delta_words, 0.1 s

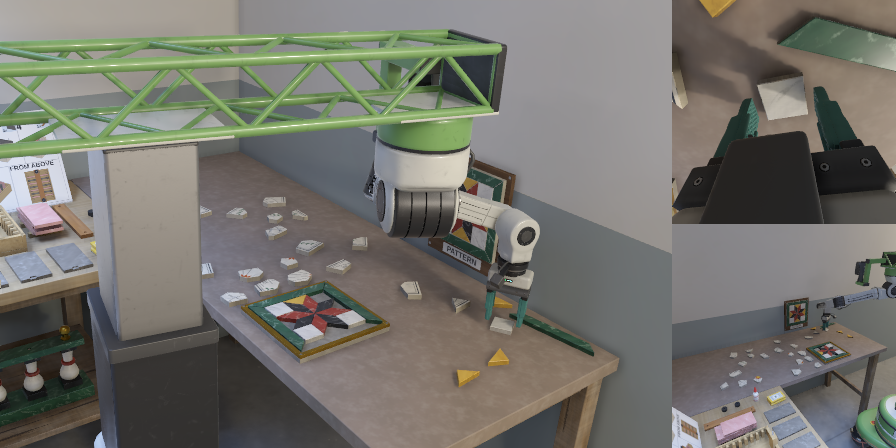R 436 866 1504, 0 100 1, 92 0 -40, 62. Base. Camera 897, 2 40 92, 100 -5 0

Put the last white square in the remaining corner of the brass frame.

R left 1 down 7 tipaway 0 B500500500
